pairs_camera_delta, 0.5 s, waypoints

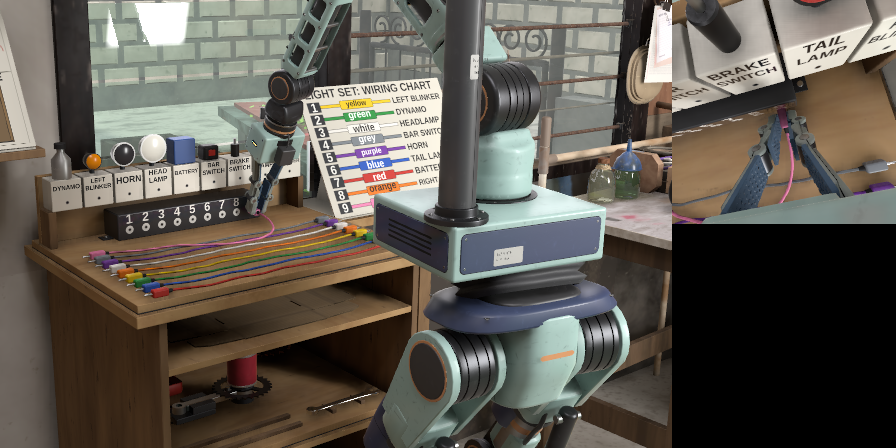R -161 -43 1975, -27 78 56, 80 -14 59, 12. Camera 530, 1 -97 -26

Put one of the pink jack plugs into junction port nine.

position x=+0 y=+0 z=-1 grip=+15
